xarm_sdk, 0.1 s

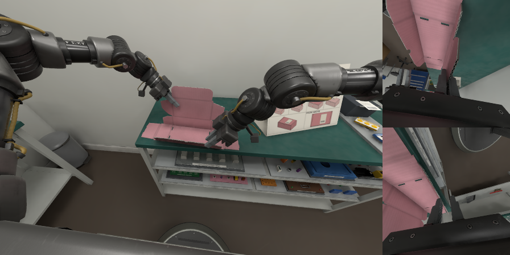R 433 -25 104, 2 52 -85, -100 7 3, 20. L 606 126 143, -3 -64 -77, 100 -6 1, 2. Base. Head 6 46. Camera 129 9 483, 70 7 -71, 11 -99 0
right.set_servo_cartesian([432.7, -25.4, 104.2, 178.3, 31.3, -95.1])
right.set_gripper_position(152)
left.set_servo_cartesian([606.1, 126.4, 143.3, 179.3, 40.1, 86.1])
left.set_gripper_position(18)
base.move(0.0, 0.0, 0.0)
head.move(6.1, 45.6)

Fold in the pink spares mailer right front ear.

right.set_servo_cartesian([422.3, -64.3, 71.6, 181.7, 34.9, -93.7])
right.set_gripper_position(0)
left.set_servo_cartesian([605.7, 126.3, 138.4, 180.2, 40.0, 86.7])
left.set_gripper_position(0)
base.move(-0.1, 0.0, 0.0)
